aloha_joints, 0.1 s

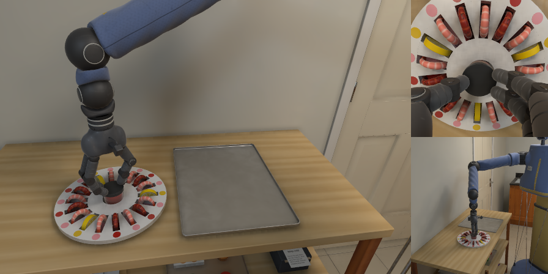R joints 85 18 -112 79 -66 -1 86, 830 -48 73, 0 0 -100, 40 92 0, 34, tips 0 -27 176, 15 29 178, -15 29 178. Torso joints 948. Base. Camera 343 381 567, 37 -79 -49, -89 -45 3
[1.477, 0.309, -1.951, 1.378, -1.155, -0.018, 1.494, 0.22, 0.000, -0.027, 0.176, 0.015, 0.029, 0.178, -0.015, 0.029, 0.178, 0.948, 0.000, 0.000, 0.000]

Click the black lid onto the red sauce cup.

[1.473, 0.310, -1.949, 1.376, -1.148, -0.017, 1.488, 0.12, 0.000, -0.020, 0.173, 0.015, 0.024, 0.177, -0.015, 0.024, 0.177, 0.948, 0.000, 0.000, 0.000]
